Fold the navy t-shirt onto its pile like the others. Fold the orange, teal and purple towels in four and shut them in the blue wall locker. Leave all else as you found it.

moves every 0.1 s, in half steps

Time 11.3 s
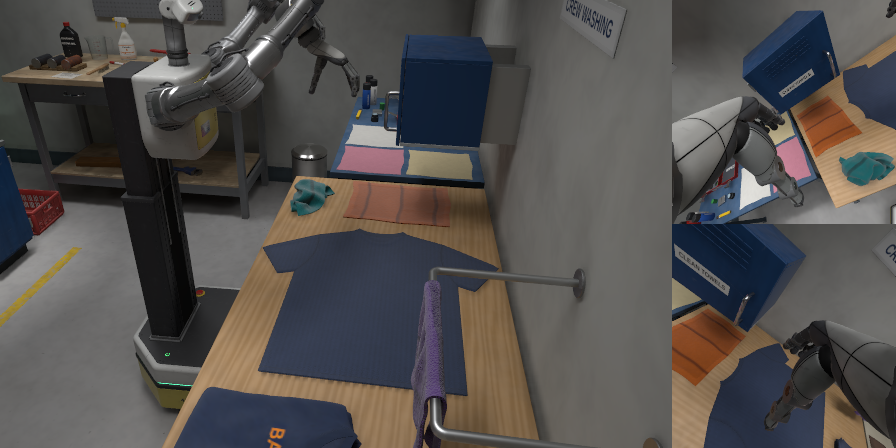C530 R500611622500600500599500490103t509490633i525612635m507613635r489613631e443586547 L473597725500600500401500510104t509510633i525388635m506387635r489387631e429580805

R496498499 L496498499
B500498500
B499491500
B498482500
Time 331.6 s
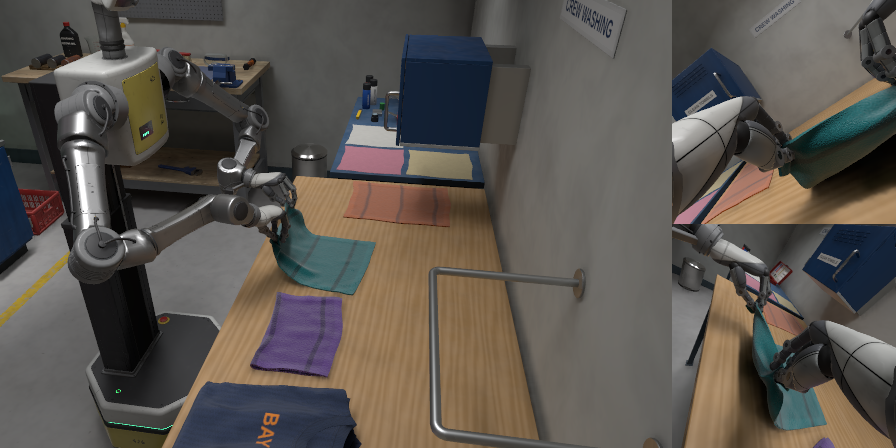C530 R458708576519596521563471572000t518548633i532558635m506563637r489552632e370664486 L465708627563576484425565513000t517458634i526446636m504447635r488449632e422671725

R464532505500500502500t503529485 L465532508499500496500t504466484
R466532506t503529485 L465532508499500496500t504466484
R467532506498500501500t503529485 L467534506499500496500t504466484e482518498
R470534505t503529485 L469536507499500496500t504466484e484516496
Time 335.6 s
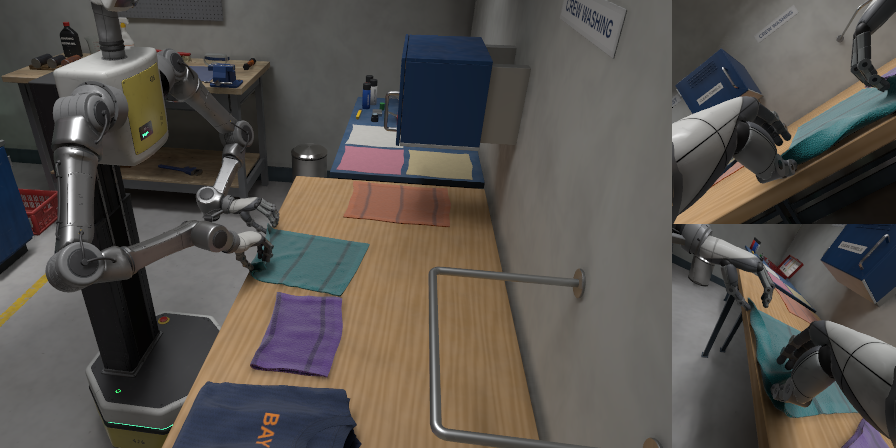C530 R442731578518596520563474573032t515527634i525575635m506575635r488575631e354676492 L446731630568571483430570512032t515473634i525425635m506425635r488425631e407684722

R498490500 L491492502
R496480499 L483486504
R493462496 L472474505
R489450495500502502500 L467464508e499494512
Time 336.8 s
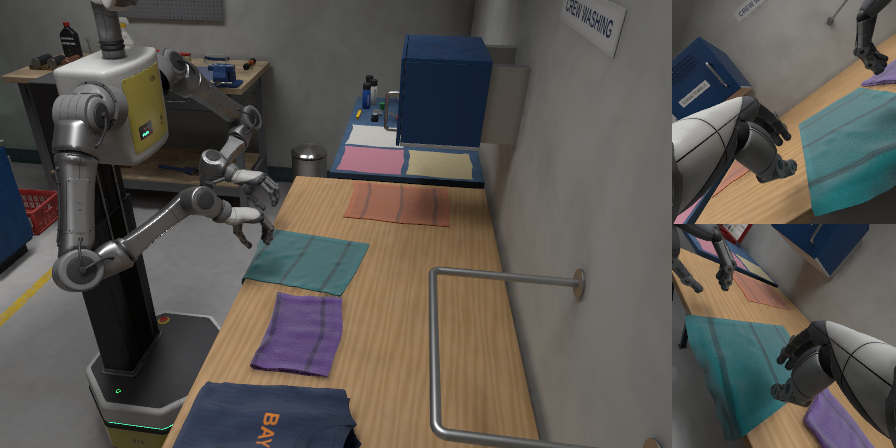C530 R444710575520598509590478538032t515527634i525575635m506575635r488575631e347687504 L447710634548587488416550520032t515473634i525426635m506425635r488425631e414673731

R516474496498538501500 L530466505506502518500
R517474496498536501500 L528468505506502518500
R522474493500536502500 L532470506506502518500
R527474490499536504500 L536472503506502518500
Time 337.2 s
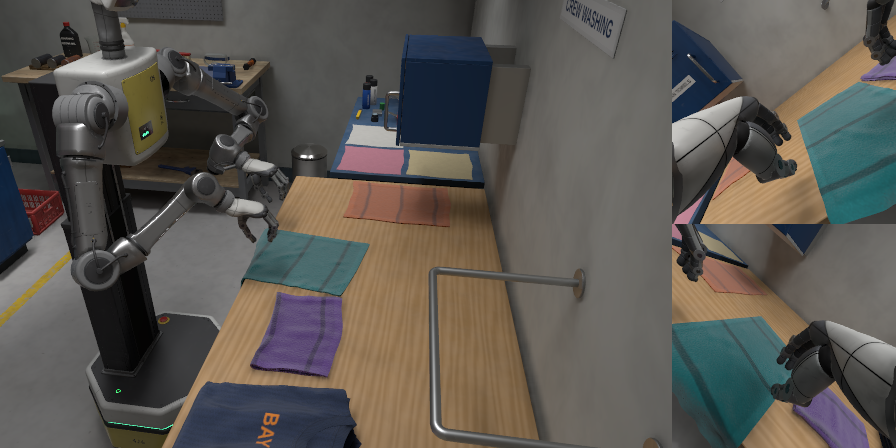C530 R449705573520598504597480512032t515527634i525575635m506575635r488575631e351695516 L453705635535593491410537523032t515473634i525426635m506425635r488425631e421665733

R530476487497534503500 L541474502504502517500e538452503
R533478484497534503500 L543476502504500517500e539450501
R533480484500532502500 L543478502504500516500
R528482486500528502500 L537480499503502513500
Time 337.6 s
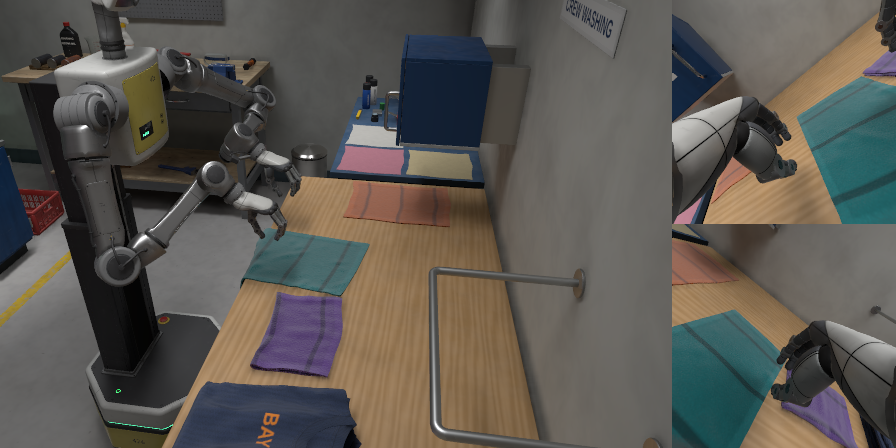C530 R456700570518598499598482489032t515527634i525575635m506575635r488575631e360699526 L462700635523597494406524525032t515473634i525426635m506425635r488425631e429656733

R519488490498520501500 L525486498502502509500
R512492495498512500500 L515492500501500504500
R505498497 L506496501
hold
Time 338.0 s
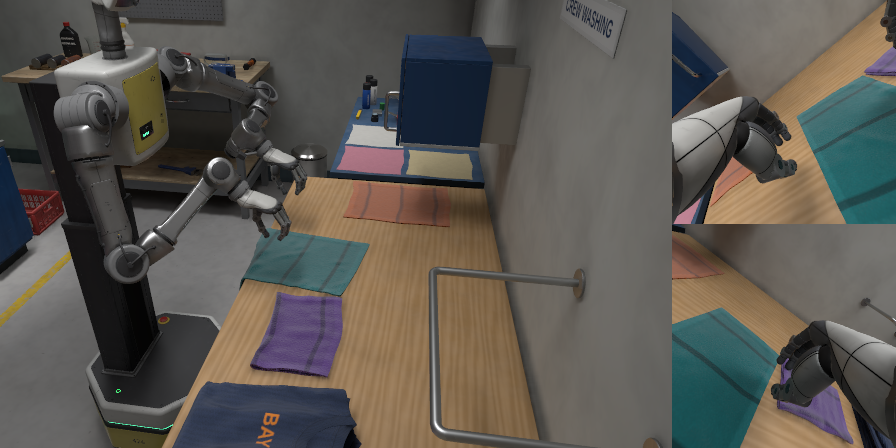C530 R459699568517598497597482481032t515527634i525575635m506575635r488575631e365699530 L465699635520598494406521525032t515473634i525426635m506425635r488425631e431652734

R498498500500500500500
hold
hold
hold
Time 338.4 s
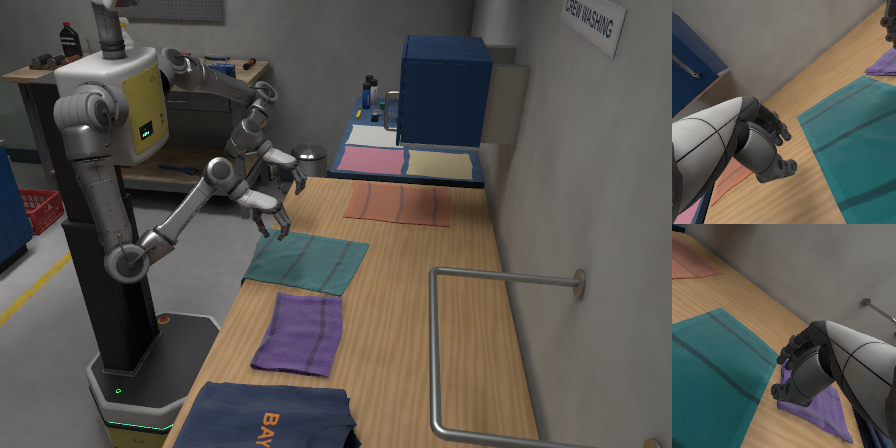C530 R459699569517598497597483481032t515527634i525575635m506575635r488575631e365699530 L466699635520598494406521525032t515473634i525426635m506425635r488425631e431652734

hold
R500502500t500497500i500503500m500503500r500503500 L503502495502500500500t499503500i500497500m500497500r500497500
R504506501500502502500 L509506488501500502500
R508514500501502504500 L520514476501500504500m500498500
R512522501501504504500e510498502 L529522468501502504500e523500467
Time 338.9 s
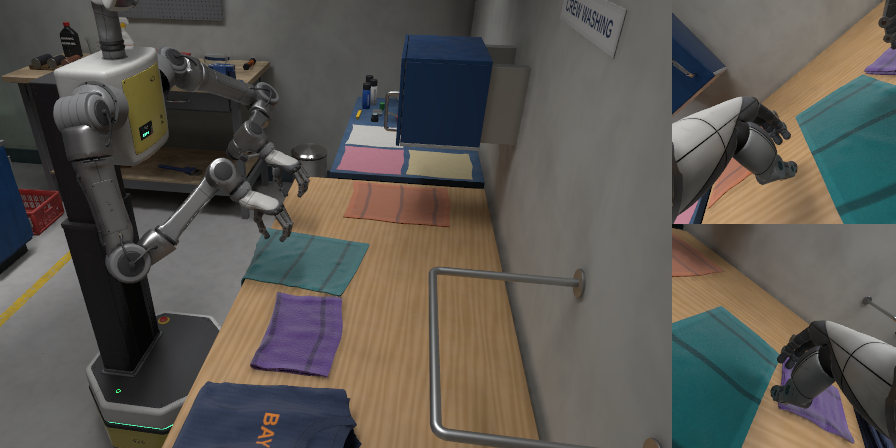C530 R460701569515599497597484480037t514524634i525578635m506577635r488578631e366699531 L468701633518598495405519525037t514476634i525423635m506422635r488422631e433653731

R514530503503504505500 L534530463502502507500
R514536503502504507500 L536534462502502509500
R512540503502504509500 L534538463502502509500
R512542503502504507500 L529540466502502509500
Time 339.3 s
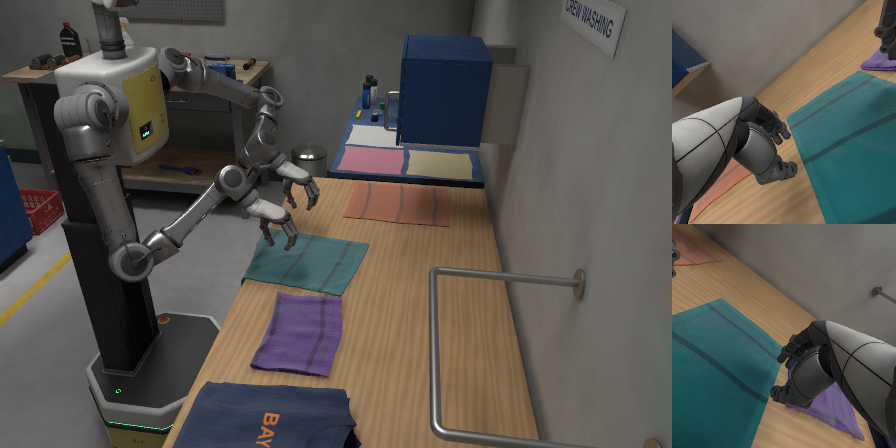C530 R463709569510599498597490477037t514524634i525578635m506578635r488578631e367699532 L476709625512599497405512527037t514476634i525423635m506422635r488422631e437654722

R512542503502504507500 L526540471502502509500
R508544502502506507500 L522542477502502507500
R506546501500506506500 L517546482502500507500e509510471
R506546501500504506500 L512546484502500509500
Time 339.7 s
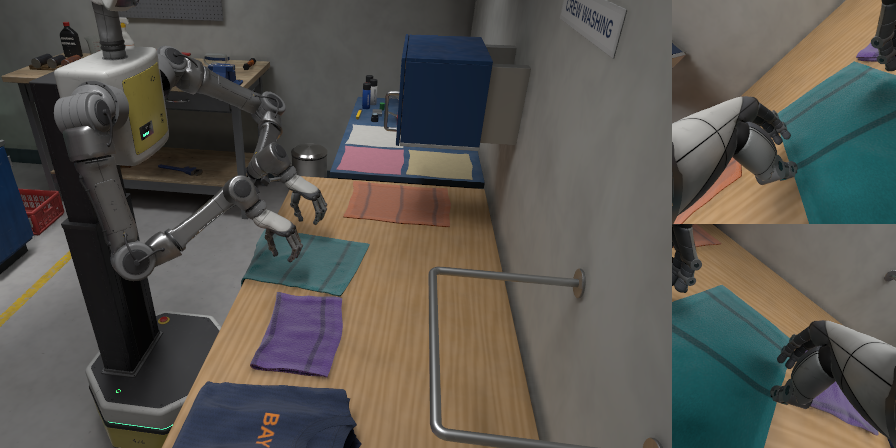C530 R465719570504600499596495473037t514524634i525578635m506578635r488578631e367701535 L481719620505600499404506528037t514476634i525423635m506422635r488422631e440657715

R504546501502504507500e501500504 L511546490502502509500
R502548500502504507500e499500504 L506546493502502507500
R500546500e495502503 L500546498
R498542500 L498542500
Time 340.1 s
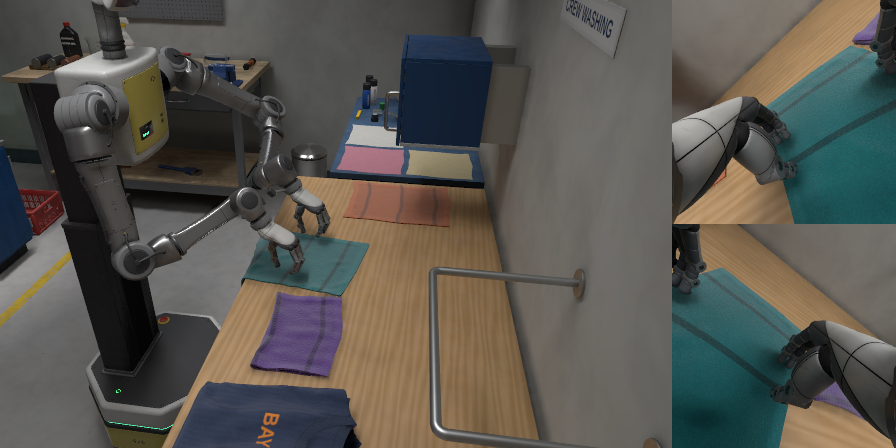C530 R466729570500600500596500471037t514524634i525578635m506578635r488578631e366701536 L482729618500600500404500529037t514476634i525423635m506422635r488422631e440660711

R496530499 L498530501
R498518500 L498518501
R498512500 L498512500
R498510500 L498510500
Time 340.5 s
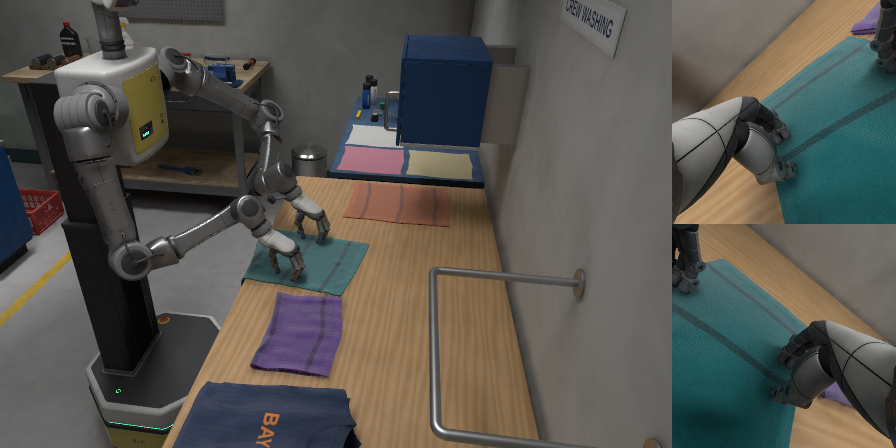C530 R466735570500600500596500471037t514524634i525578635m506578635r488578631e365701537 L482734618500600500404500529038t514476634i525423635m506422635r488422631e438663710

R498508500 L498508500
R498506500 L498506500
hold
hold
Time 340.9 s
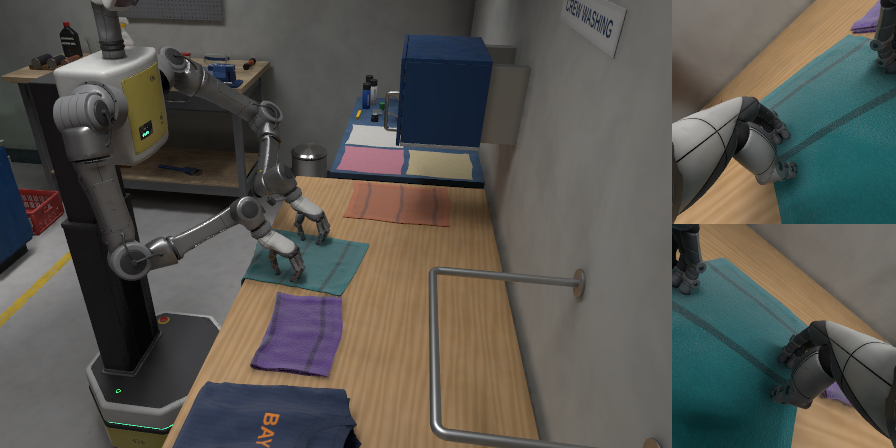C530 R466735570500600500596500471037t514524634i525578635m506577635r488578631e365701537 L482735618501600500404501529037t514476634i525423635m506422635r488422631e437663710

Rt501503500i500496500m500497500r500496500 L498504501500500502500t501497500i500503500m500503500r500503500
R498504500t501505500i500495500m500495500r500495500 L498502501t501495500i500504500m500504500r500505500
Ri500495500r500495500 Lm500504500r500505500
Ri500495500m500495500r500495500 Lt501496500i500504500m500504500r500505500
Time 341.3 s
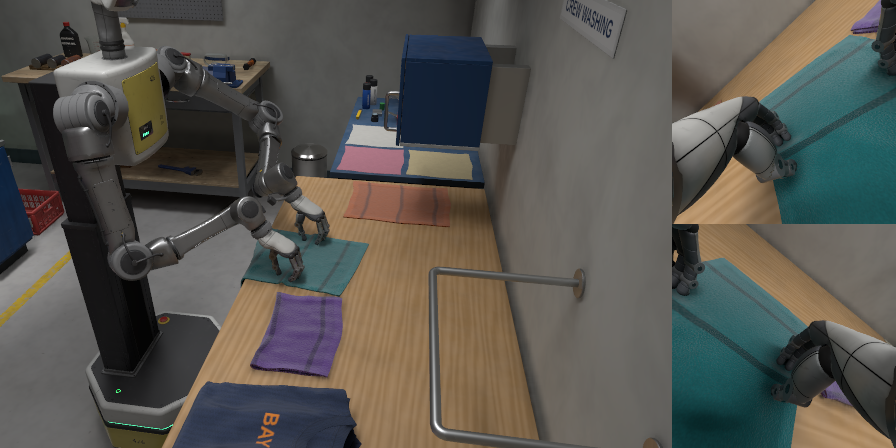C530 R466735570500600500596500471030t515527634i525574636m506573635r488573631e365701537 L482735618500600500404500529030t515472634i525426635m506426635r488427631e437663710

Rt501504500i500495500m500496500r500495500 Lt501496500i500504500m500504500r500505500
Ri500494500m500496500r500495500 Li500504500m500504500r500505500
Rt501504500i500494500m500496500r500495500 Lt501496500i500505500m500504500r500505500
Rt501505500i500494500m500496500r500495500 Lt501496500m500504500r500505500
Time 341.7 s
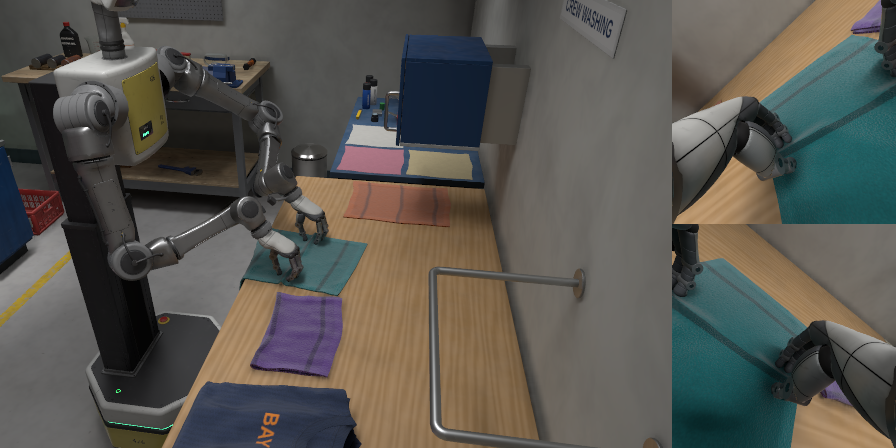C530 R466735570500600500596500471023t515529634i525568636m506568635r489567631e365701537 L482735618500600500404500529022t515469634i525431635m506430635r488433631e437663710

Ri500494500m500496500r500495500 Li500505500m500504500r500505500
Rt501505500i500493499m500496500r500495500 Lt501496500i500505500m500504500r500505500
Rt501505500i500493499m500496500r500495500 Lt501496500i500505500m500504500r500505500
Rt501505500i500494500m500496500r500495500 Lt501496500i500505500m500504500r500505500
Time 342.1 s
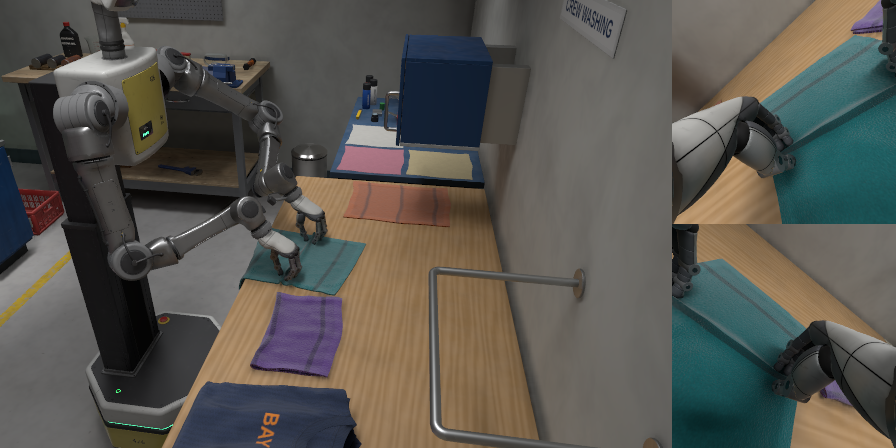C530 R466735570500600500596500471013t516533635i525560635m506563635r489560631e365701537 L482735618500600500404500529014t516465634i525436635m506435635r488440631e437663710

Rt501506500i500495500m500496500r500495500 Lt501496500i500505500m500504500r500505500
Rt501507500i499495500m500496501r500495500 Lt501495500i500505500m500504500r500505500
Rt501507499i499494499m500496500r500494500 Lt501495500i500506500m500504500r500505500
Rt501508499i500494499m500495500r500495500 Lt501495500i500506500m500504500r500505500
